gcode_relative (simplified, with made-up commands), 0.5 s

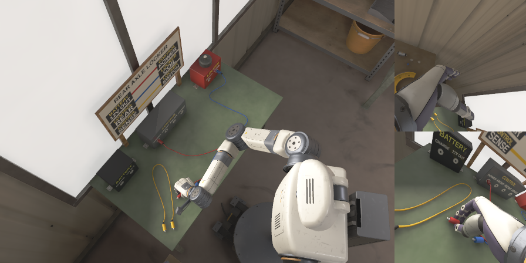R 519 -88 766, 9 6 -99, 76 -65 3, 7, tips 14 34 125, 25 57 127, 6 55 126, -10 40 61, -21 40 55. L 471 280 1370, 79 -54 -28, -42 -82 39, 96, tips 15 12 123, 21 -106 124, 4 -106 125, -13 -107 122, -28 -104 102. Base. Camera 338 229 2265, 10 -39 -92, -99 -16 -4

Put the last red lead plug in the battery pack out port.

T1 G91 G1 X19.3 Y-0.7 Z56.6 A6.3 B-9.4 C-8.0 S0.0
T1 M100 (thumb) 0.7 1.1 -0.5
T1 M100 (ring) 0.2 0.8 -3.9
T1 M100 (little) -0.4 1.2 -2.4
